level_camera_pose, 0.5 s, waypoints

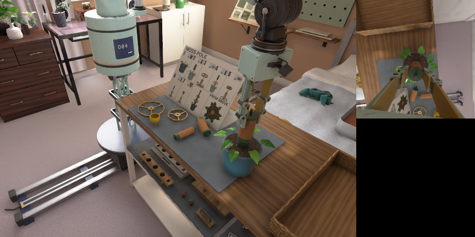R 249 454 618, 0 100 0, -91 0 -41, 49. Camera 698, 1 60 80, 100 -2 0
R562614405500600500409500459049

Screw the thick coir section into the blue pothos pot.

R562616405500600500409500459043
